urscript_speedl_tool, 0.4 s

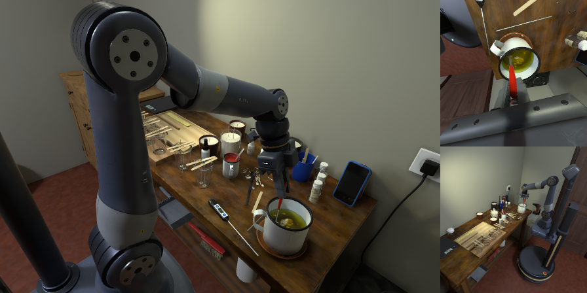R 180 426 470, 28 94 -21, 61 0 79, 15. Base. Camera 618, 2 54 84, 100 -4 0

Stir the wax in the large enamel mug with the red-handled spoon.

speedl(in_tool([-0.090, 0.096, 0.032, 0.00, 0.00, 0.00]), a=5)
rq_move(236)
set_base([0.000, 0.000, 0.000])
